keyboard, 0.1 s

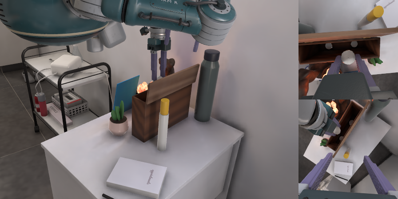R 108 245 809, -8 98 15, 95 12 -27, 80. L 50 397 908, 3 99 -12, -69 -7 -72, 36. Camera 622, 2 48 88, 100 -4 0

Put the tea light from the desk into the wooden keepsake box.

L> d1 w1 x3
